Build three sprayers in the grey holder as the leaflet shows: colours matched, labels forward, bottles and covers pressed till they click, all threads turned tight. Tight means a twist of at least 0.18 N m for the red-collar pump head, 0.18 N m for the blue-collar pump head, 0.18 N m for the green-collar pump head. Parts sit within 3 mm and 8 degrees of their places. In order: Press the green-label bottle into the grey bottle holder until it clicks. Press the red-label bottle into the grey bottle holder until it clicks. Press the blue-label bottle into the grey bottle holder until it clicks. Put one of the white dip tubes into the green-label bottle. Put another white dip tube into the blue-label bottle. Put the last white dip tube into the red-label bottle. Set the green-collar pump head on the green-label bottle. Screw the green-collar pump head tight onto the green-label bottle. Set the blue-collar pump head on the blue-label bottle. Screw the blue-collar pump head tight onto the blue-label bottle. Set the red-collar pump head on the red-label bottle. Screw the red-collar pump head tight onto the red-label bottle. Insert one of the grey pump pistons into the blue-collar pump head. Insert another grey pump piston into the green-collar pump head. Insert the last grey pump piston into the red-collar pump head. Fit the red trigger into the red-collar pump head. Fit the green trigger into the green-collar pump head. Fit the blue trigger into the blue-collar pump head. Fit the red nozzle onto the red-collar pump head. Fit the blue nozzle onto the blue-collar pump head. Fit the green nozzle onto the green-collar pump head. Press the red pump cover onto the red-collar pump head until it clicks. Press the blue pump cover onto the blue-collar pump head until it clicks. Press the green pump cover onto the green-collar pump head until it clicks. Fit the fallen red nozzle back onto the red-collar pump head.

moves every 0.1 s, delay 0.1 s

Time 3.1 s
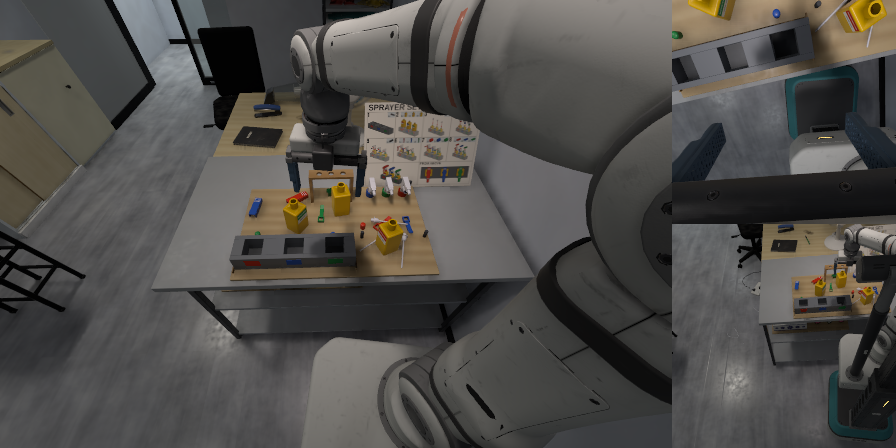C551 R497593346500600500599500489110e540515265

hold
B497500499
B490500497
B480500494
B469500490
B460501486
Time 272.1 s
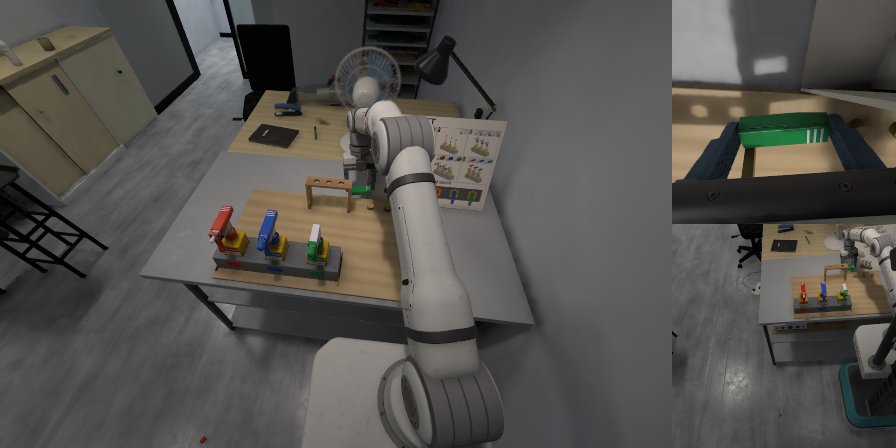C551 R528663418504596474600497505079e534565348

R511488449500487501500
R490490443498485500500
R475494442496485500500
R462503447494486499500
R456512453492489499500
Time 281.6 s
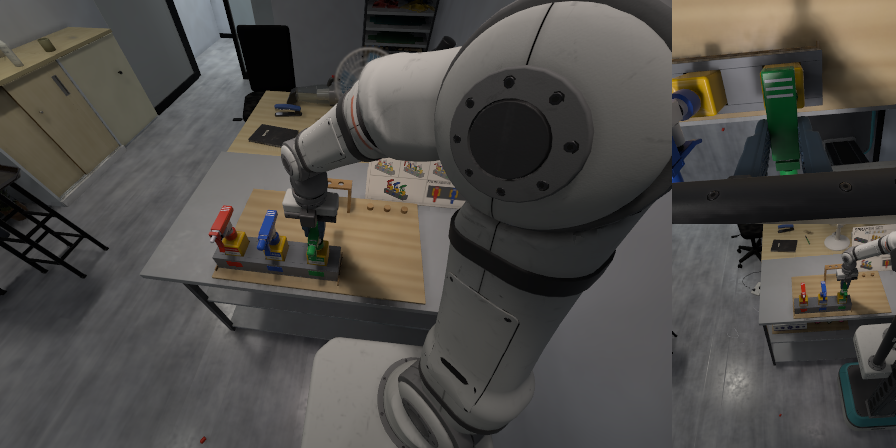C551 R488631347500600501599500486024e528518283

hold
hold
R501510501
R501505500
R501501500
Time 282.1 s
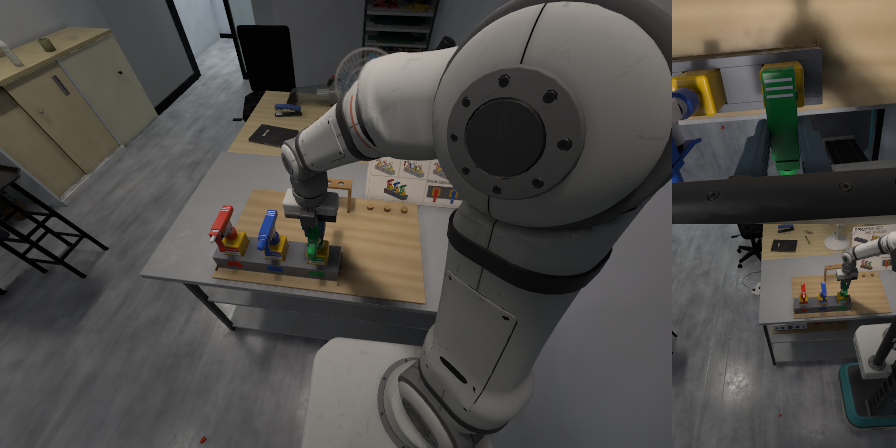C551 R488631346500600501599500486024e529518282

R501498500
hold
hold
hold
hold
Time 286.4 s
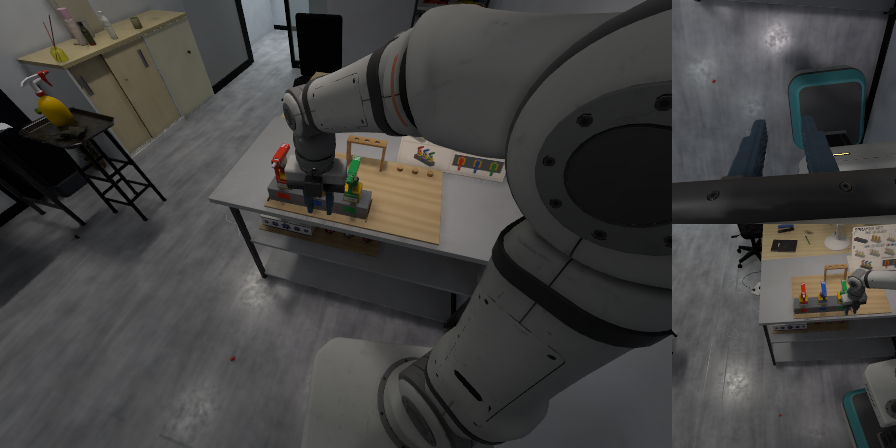C551 R492611348501600501599499486031e535516274

B509496533
B513497547
R499501501 B517497562
B520498576
R499500500 B523499591
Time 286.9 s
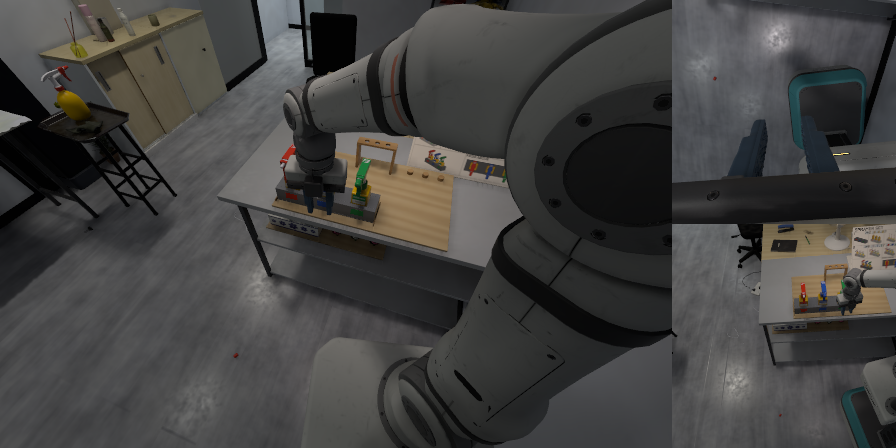C551 R492611348501600501599499486031e534516275

R499500499 B526500604
R499500499500499500500 B528501615
B530503623
B531504631
B533507636
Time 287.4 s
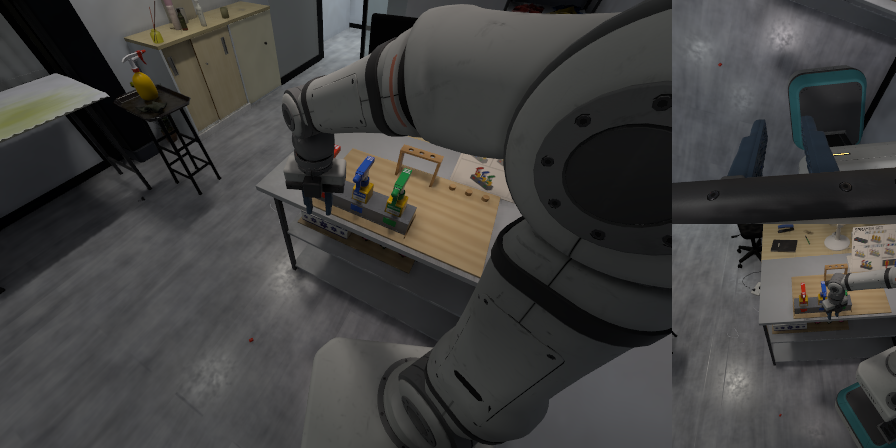C551 R492611348501600501599500487031e534516275

B534508635
B533507633
R502498497 B534511628
B537515615
B532508597
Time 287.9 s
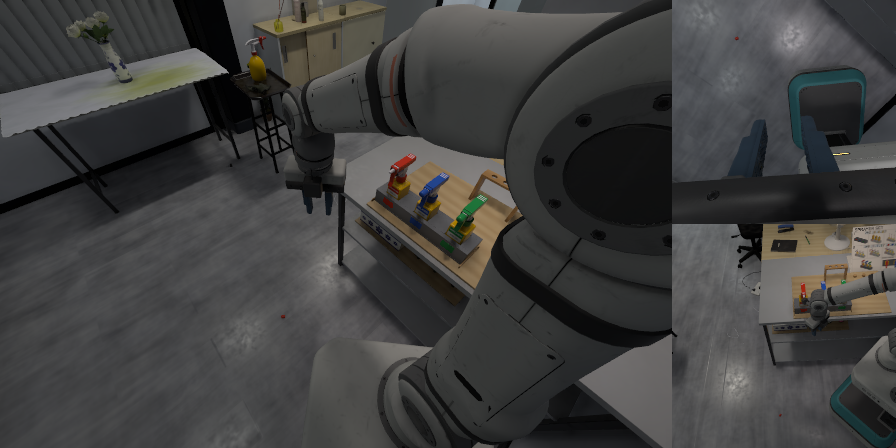C551 R492611348500600501599500487031e534516276

B527507591
B527512579
B523511568
R503499498 B519509559
B519514544
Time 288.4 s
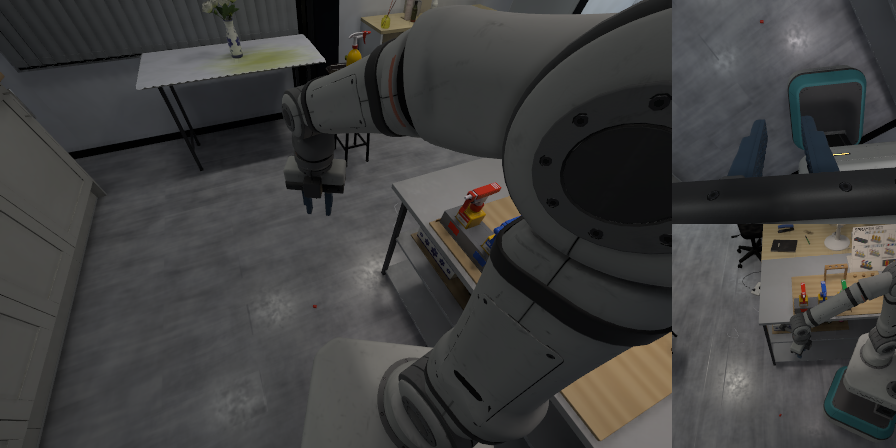C551 R492611348501600501599499487031e534516275

B516513537
R501500500500501500500 B511512531
B509514521
B505514512
R501501501 B501514506
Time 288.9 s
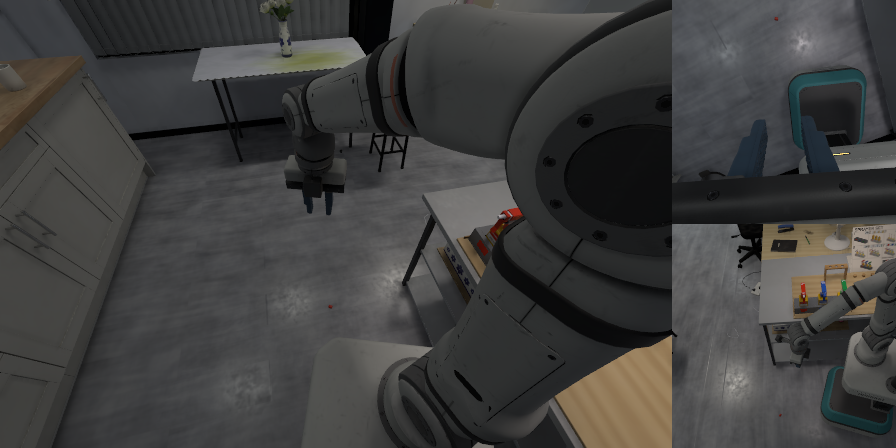C551 R492611348501600501599499486031e535516273

hold
R500499499
hold
hold
hold
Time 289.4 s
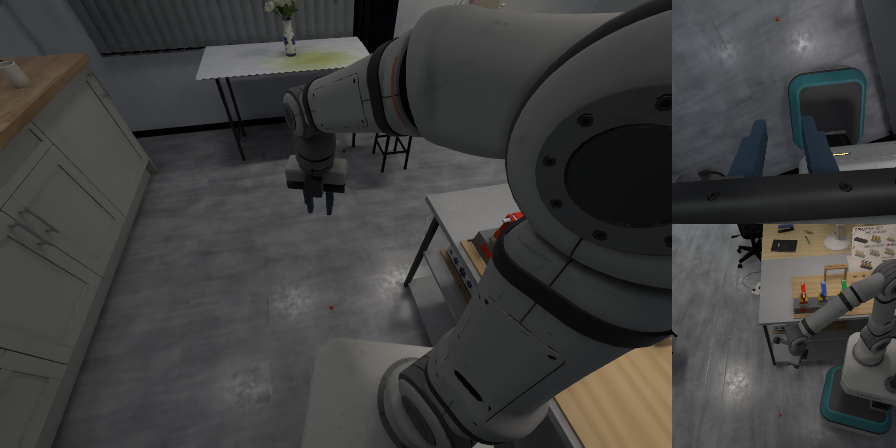C551 R492611348501600501599499486031e535516273

hold
hold
R500501500 B500500500
R500503500e500503500
R500508501e500508500
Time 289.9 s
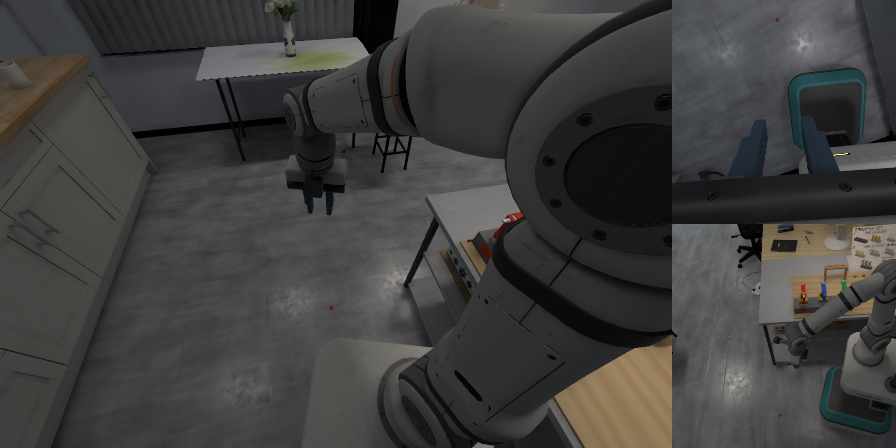C551 R492611348501600501599500486031e535516273

R500511499e500513500
R500514498e500516499
R500520501e500519500
R500524501e500521501
R500527500e499522502
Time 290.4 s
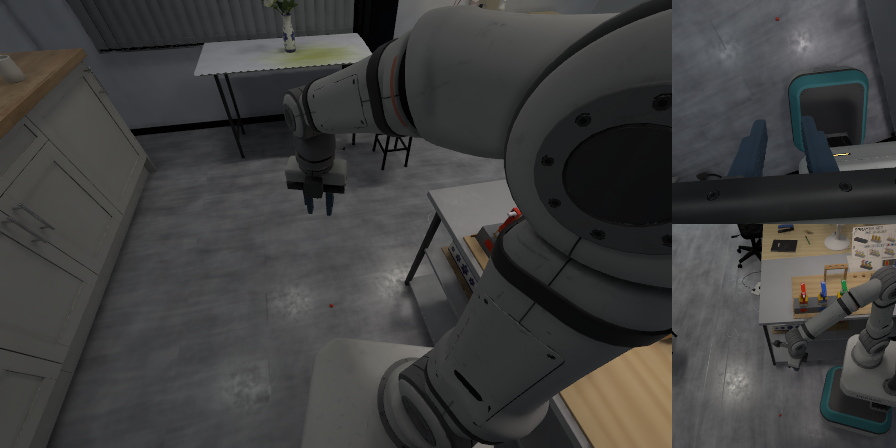C551 R492612348501600501599499486031e535516274

R500525500e499522501
R500523500e500522500
R500522500e500522500
R500522500e500522500
R500521500e500522499
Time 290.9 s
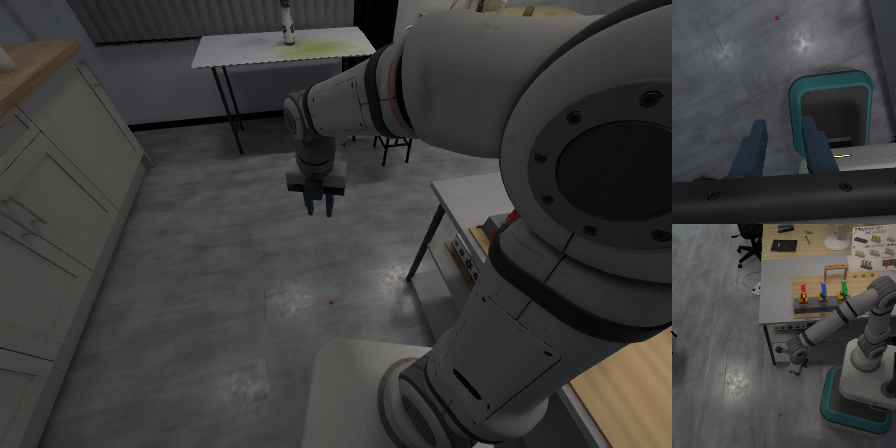C551 R492613348501600501599499486031e534516274

R500521500e500522499
R500522500e500522500
R500522500e500522500
R500521500e500522499
R500521500e500522499
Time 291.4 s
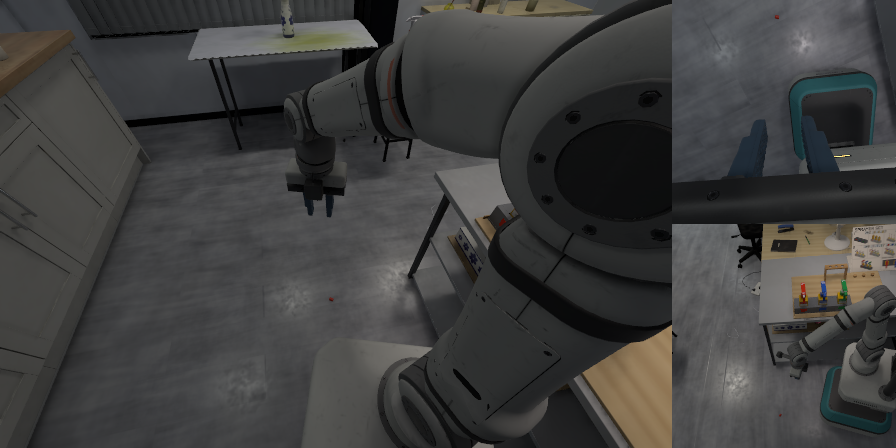C551 R492613348501600501599499486031e534516274

R500521500e500522500
R500521500e500522500
R500522500e500522500
R500522500e500522500
R500523500e500522500
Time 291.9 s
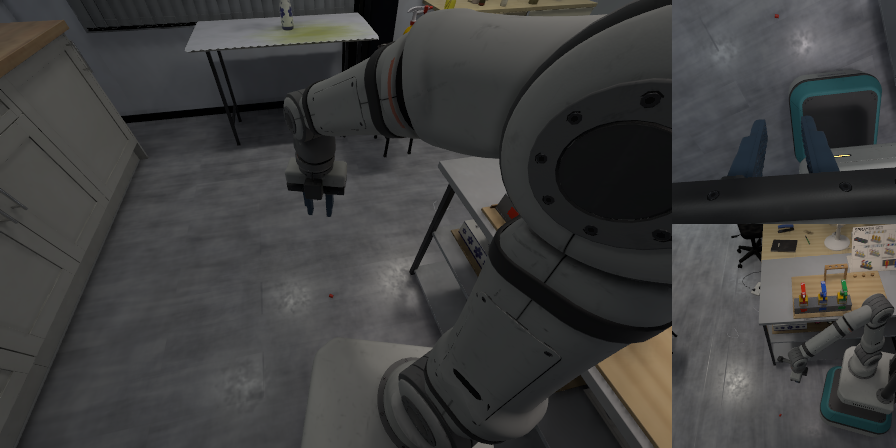C551 R492613348501600501599499486031e534516274

R500522500e500522499
R500522500e500522500
R501520500e501522499
R501522500e500522500
R500521500e500522500
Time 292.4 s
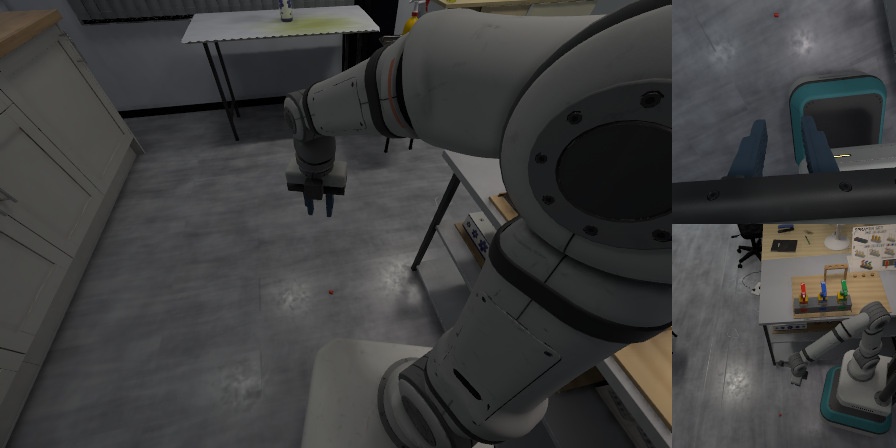C551 R493612348501600501599500486031e534516274

R500523500e500522500
R500523499e500522500
R500521499e500522500
R500521500e500522500
R500521500e500522500
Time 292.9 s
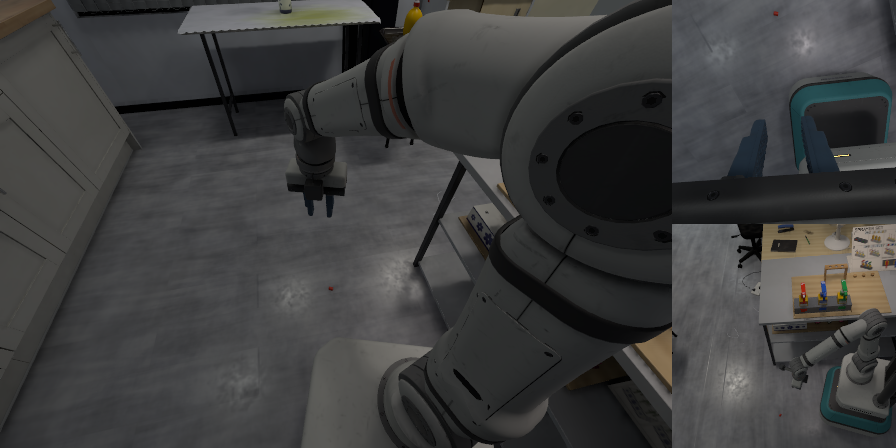C551 R492613348501600501599499486031e534516274

R500522500e500522500
R500520500e500522500
R500518500e501522499
R500514500e501520498
R500509500e501513499
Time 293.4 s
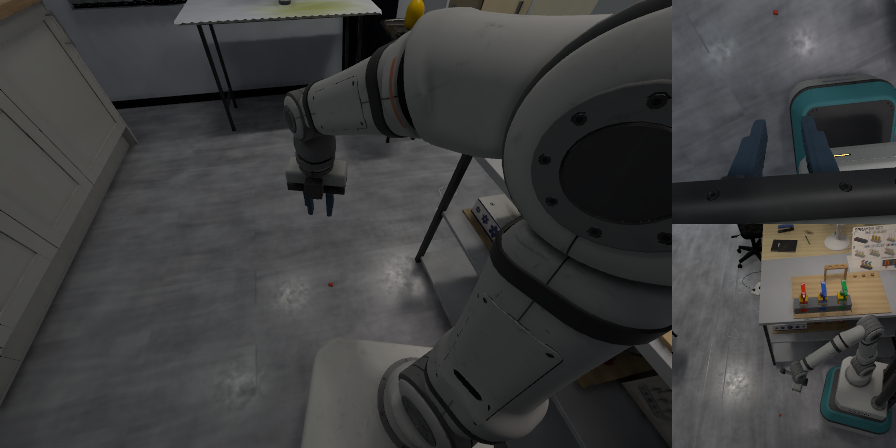C551 R492611348501600501599499486031e535516274

R500504500e500506500
hold
R500501500
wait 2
R500502501
R500510504500503500500
R500521509500507500500
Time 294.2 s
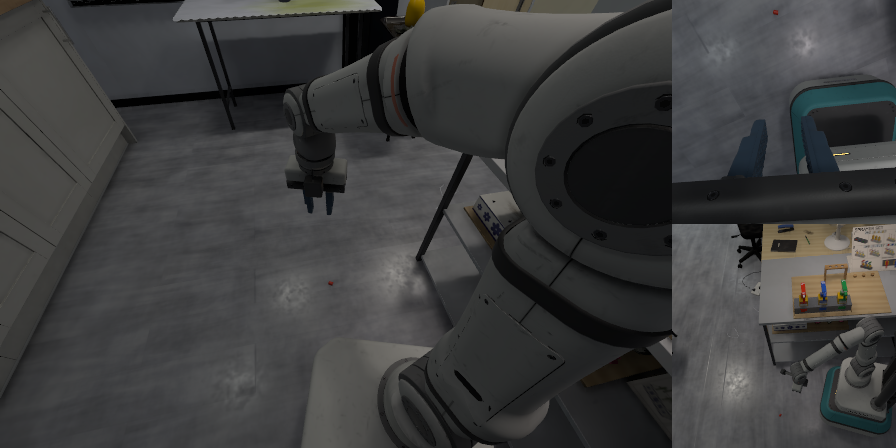C551 R492611348501600501599500486031e534516274

R500538517500511500500
R501551523500515500500
R501561527500518500500
R501564529500520500500
R500566530501520500500
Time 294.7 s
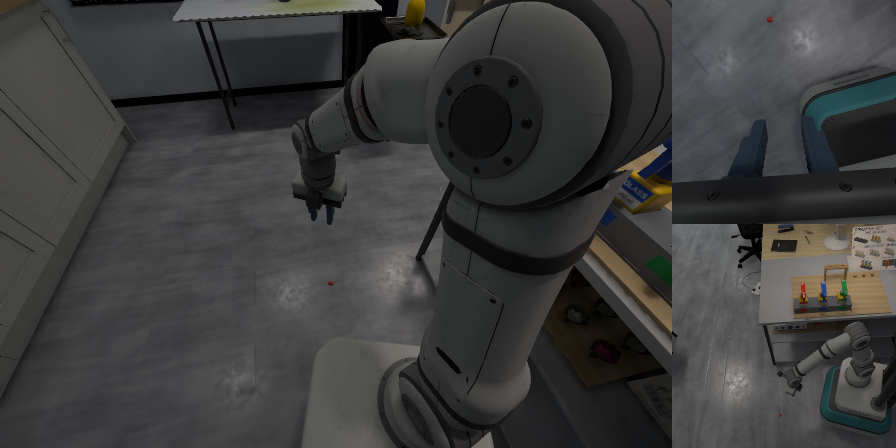C551 R493634359501600500593499462031e525522295

R500566530501520501500
R500566530501520501500
R500566530501520500500
R501566530501520500500
R501565530501520501500
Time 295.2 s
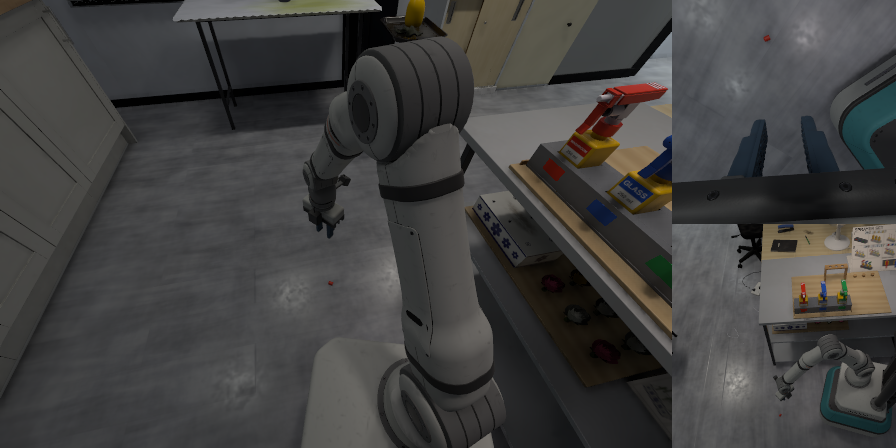C551 R493668374501600500574499433031e515540322

R500566529501520501500
R500566528501520500500
R500567525500521500500
R500567522501521500500
R500568518501521500500
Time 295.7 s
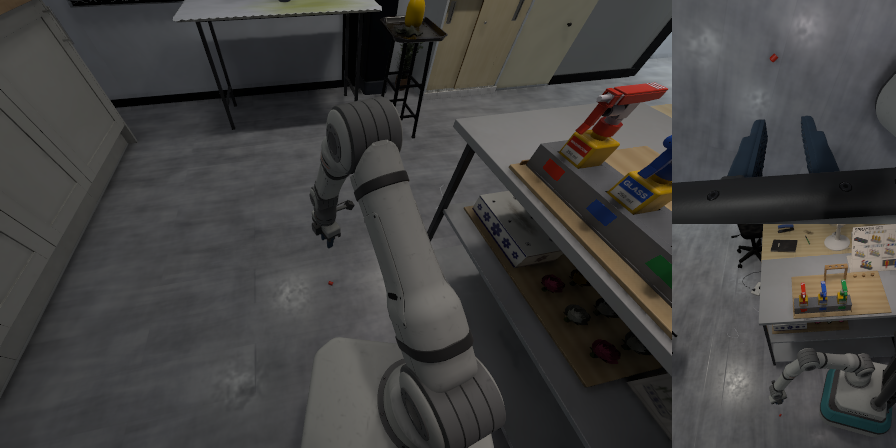C551 R494702387501600499545499411031e510567344

R500568515501521501500
R500568511501521501500
R500567508501520500500
R499567505501520500500
R500567502501521500500
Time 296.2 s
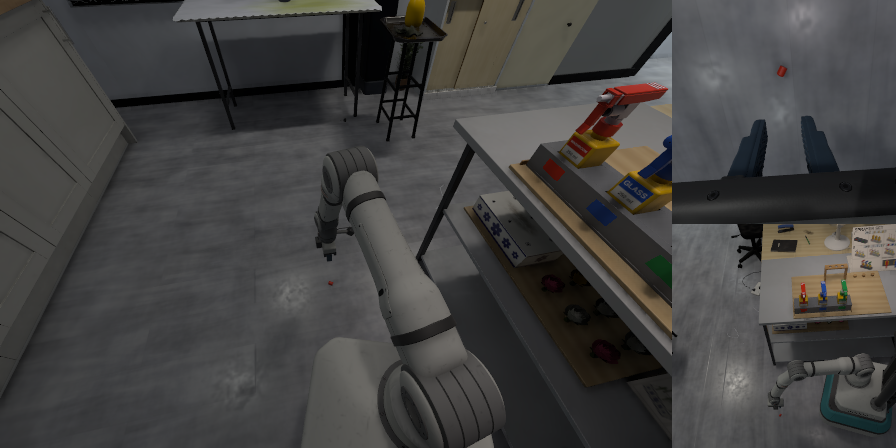C551 R494737393501600500510500401031e508598355

R500567500501521501500
R500566500501520501500
R500564499500519500500
R500559499500518500500
R500545499501514500500
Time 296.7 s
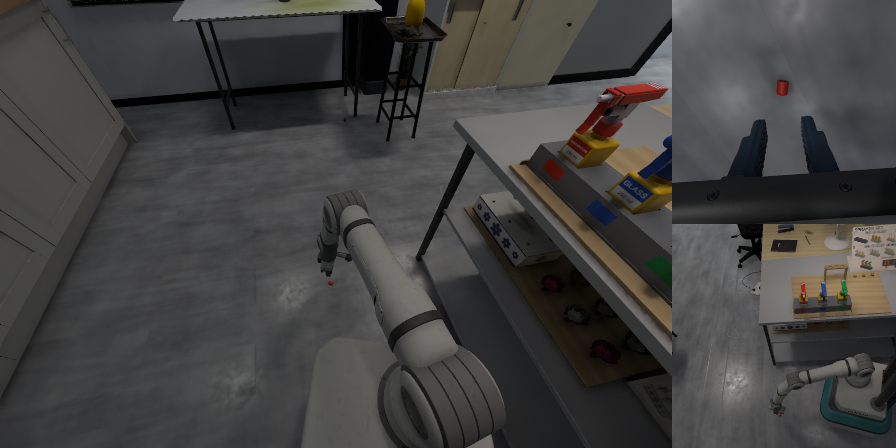C551 R494770393500600499475499403031e508631355

R500529500501509501500
R499513501501504501500
R500505500
hold
R500499500500500500500
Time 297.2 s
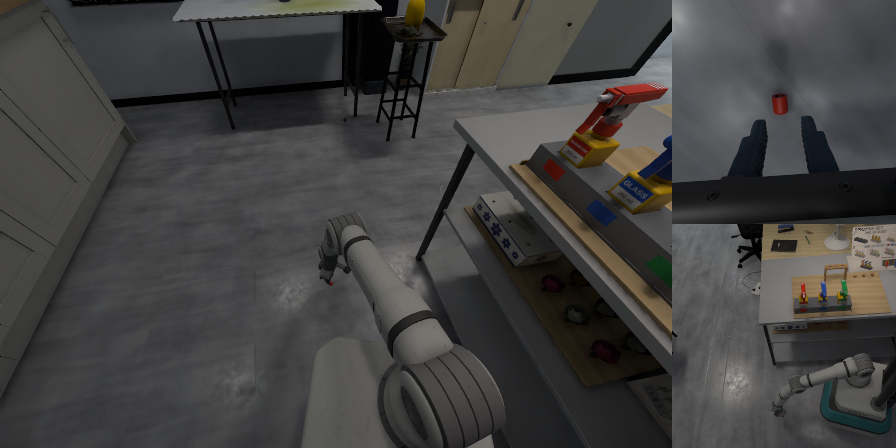C551 R494781393500600500464500407031e509640354

R500500501
R501508502
R502517502500500499500
R502524502
R501526501
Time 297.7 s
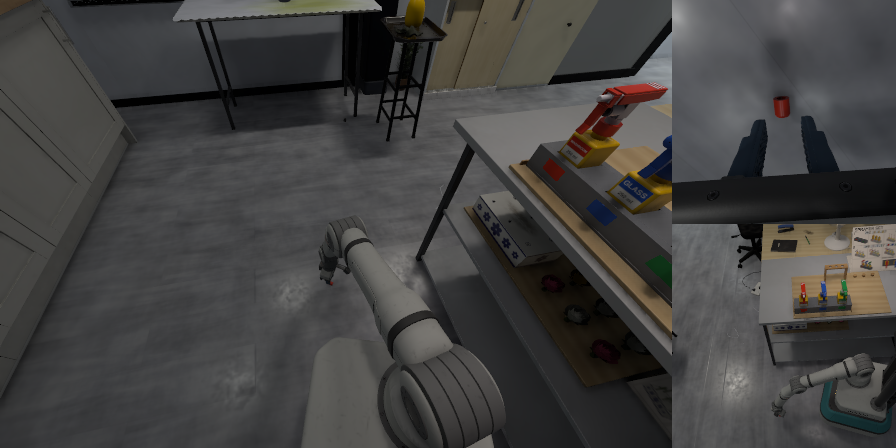C551 R495786394500600500464500407031e510647352

R501525500
R500520500
R500511500
R500504500
hold
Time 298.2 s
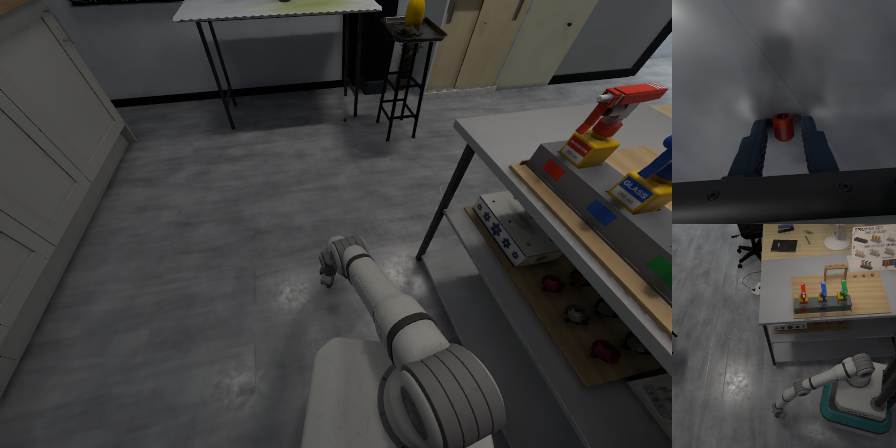C551 R495795394500600500464500407031e511658348

hold
R500499500500500500469
hold
R500500500
hold
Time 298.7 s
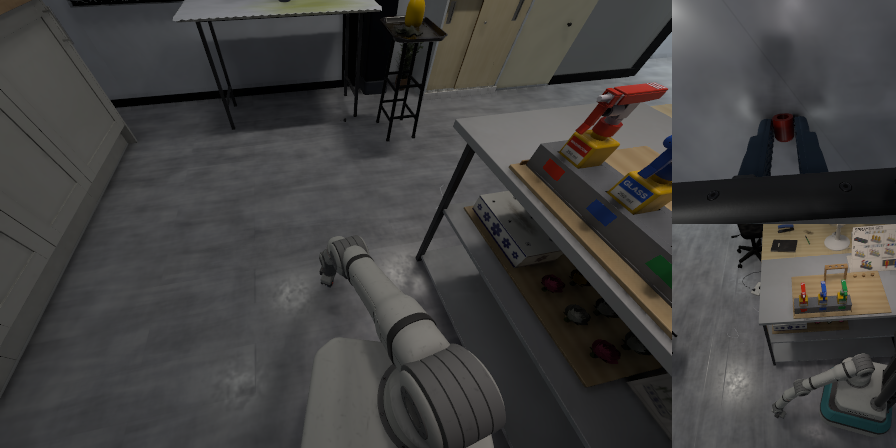C551 R495795394500600500464500407017e511658348

hold
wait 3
R500489500
R500477500
R501460501
R504451498500499500500
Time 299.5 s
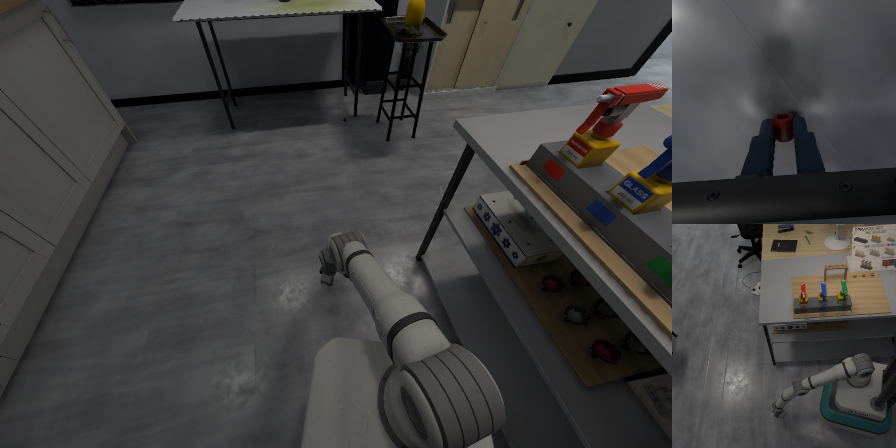C551 R495789394500600500464500407016e510647352

R508441497500498500500
R513437494499496500500
R516433493499495500500
R518431492499495500500
R518431492499495500500
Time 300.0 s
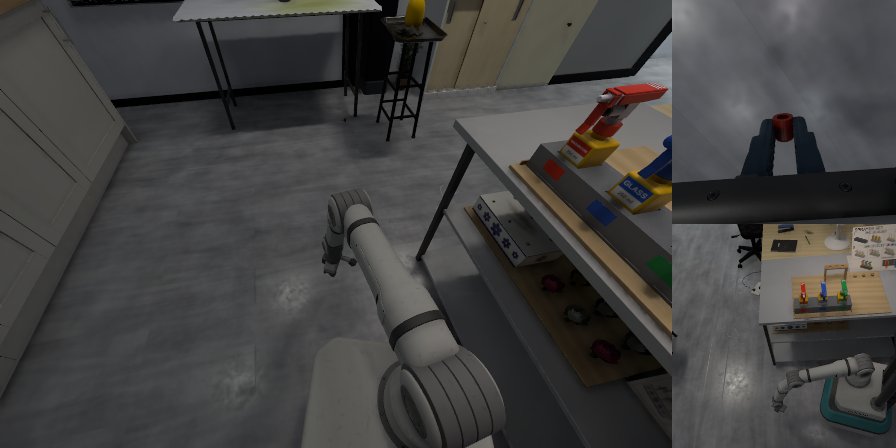C551 R500759391500600501469501405016e512610358

R518431492499495500500
R518432492500495499500
R518432492500495499500
R518432492499495500500
R518431493499495500500
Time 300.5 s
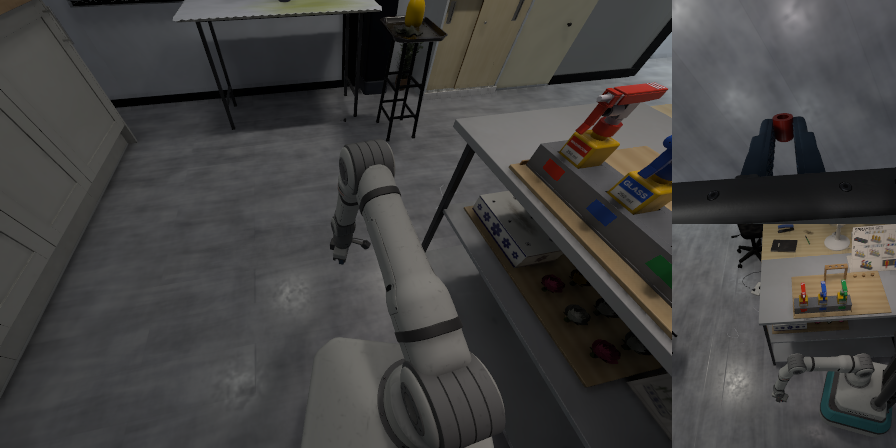C551 R510724387500600501478501402016e519576352

R518431492499495500500
R518432492499495499500
R518432491499495499500
R519432491500495500500
R520432490500495500500
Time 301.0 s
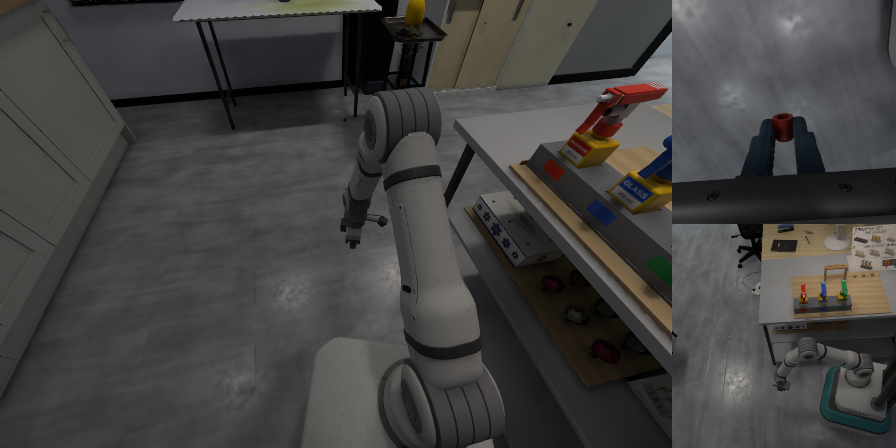C551 R519689382500600500487500401016e528547334

R520433489499495500500
R520433489499496500500
R520433488500496500500
R521434487500495499500
R522434486499495499500
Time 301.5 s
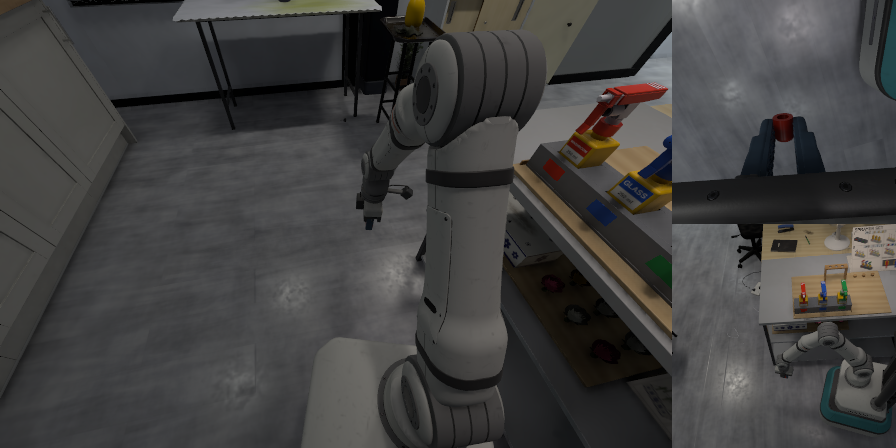C551 R529655376500600501495501400016e537527309

R522435486499495500500
R522434485499495500500
R522435484500495500500
R523435483500496499500
R524435483500496499500
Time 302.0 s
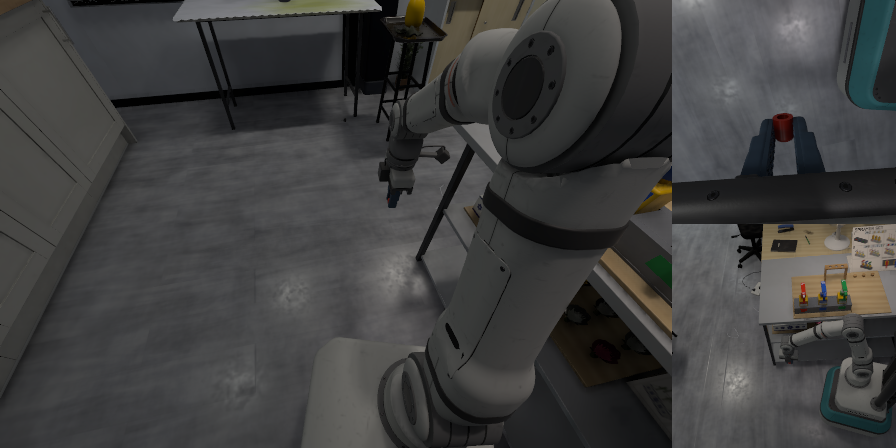C551 R540621368500600501504501400016e541518284

R524436483499495500500
R524436483499495500500
R524436483499496500500
R524435482500496499500
R524436482500495500500
